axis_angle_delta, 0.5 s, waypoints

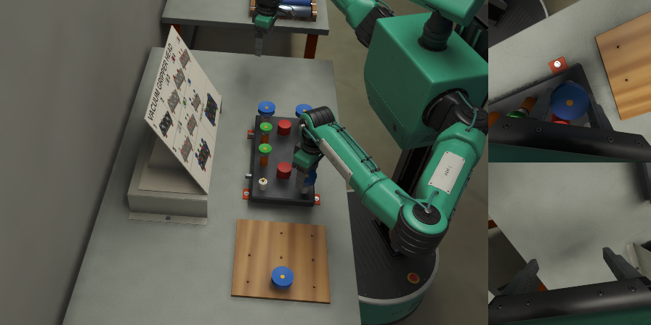R 402 -401 170, 0 0 -100, 61 79 0, 110. L 453 158 93, 1 1 -100, 81 59 1, 55. Base. Camera 945 1016 1151, -23 -65 -72, -96 28 5

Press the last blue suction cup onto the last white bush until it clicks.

right position: 0.0 0.0 0.0; gripper: 11.0
left position: 0.3 0.6 2.9; rotation: 0.25 0.97 0.01 0.1; gripper: 6.9
base: 0.0 0.0 0.0
